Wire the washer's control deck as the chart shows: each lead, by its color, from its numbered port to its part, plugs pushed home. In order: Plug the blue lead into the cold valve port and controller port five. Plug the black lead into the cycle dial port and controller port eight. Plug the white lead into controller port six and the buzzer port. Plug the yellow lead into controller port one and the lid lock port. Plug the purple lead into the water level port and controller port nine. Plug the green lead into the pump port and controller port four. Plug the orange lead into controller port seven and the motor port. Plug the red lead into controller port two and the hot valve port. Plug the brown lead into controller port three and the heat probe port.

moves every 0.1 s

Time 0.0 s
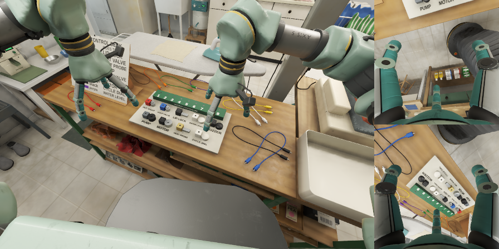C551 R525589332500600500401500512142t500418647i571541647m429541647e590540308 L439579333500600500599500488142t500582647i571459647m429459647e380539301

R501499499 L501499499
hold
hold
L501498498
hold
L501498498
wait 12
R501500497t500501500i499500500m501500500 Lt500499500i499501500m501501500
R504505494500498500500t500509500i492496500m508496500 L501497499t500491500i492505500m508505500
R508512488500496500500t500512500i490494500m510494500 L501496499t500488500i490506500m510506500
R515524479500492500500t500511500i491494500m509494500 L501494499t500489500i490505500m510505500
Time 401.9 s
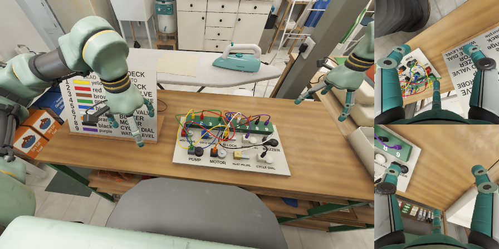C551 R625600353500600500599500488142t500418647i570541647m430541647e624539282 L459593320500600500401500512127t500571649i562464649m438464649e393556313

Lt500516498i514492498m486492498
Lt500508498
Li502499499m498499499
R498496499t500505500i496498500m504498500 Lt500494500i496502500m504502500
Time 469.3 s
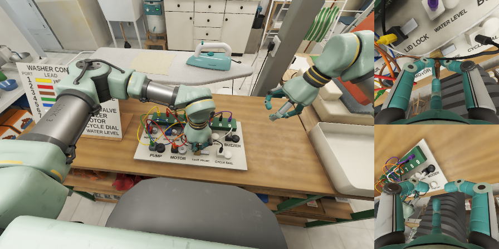C551 R573600339469595504537516408035t500475633i522513632m478513632e624571281 L508632324503600501599497488006t500515645i508493645m494495646e438559330

hold
hold
L498508500
L498504500
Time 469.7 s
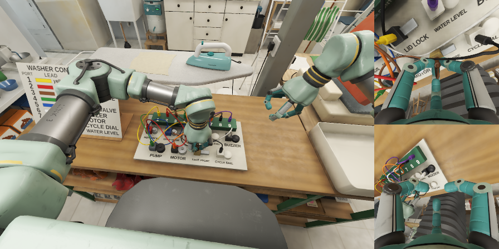C551 R573600339469595504537516408035t500475633i522513632m478513632e624571281 L508632324503600501599497488005t500515645i507493645m494495646e438559330

L498498500
L499490500
L499483500
L499475499500500500500
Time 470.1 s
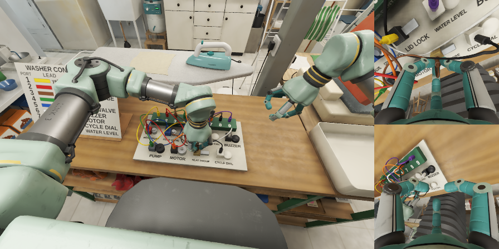C551 R573600338469595504537515408035t500475633i522513632m478513632e623571279 L507630323502600500599498488006t500515646i507493645m494495647e437558329

L499470499
L498472498t500477487i474518478m528518475
L499480498t500482490i479515484m523515482
L499486499
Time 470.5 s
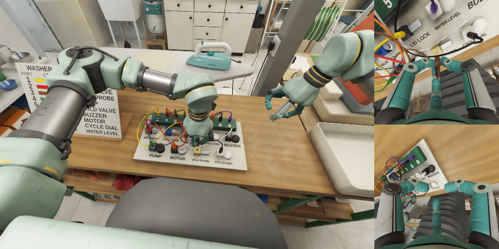C551 R573599338469595504537516408035t500475633i522513632m478513632e624571280 L508621324502600500599498488006t500516646i507493646m494495647e437552329

L499492500
hold
L499498499
hold
hold
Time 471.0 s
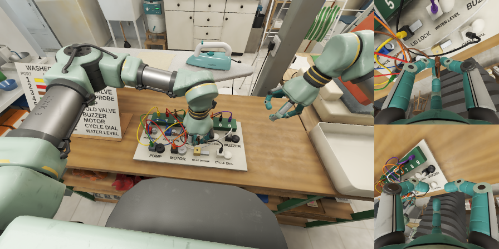C551 R573600338469595504537515408035t500475633i522513632m478513632e624571280 L508620324502600500599498488006t500516646i507493646m494495647e437551329

hold
hold
L499502499
L499505499
L499511499
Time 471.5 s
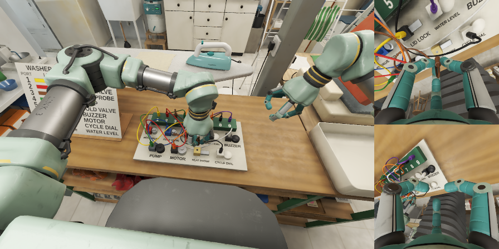C551 R573600338469595504537515408035t500475633i522513632m478513632e624571280 L508621324502600500599498488006t500516646i507493646m494495647e437551329

L499516500
L499519500
L499518499
L499516499501500499500
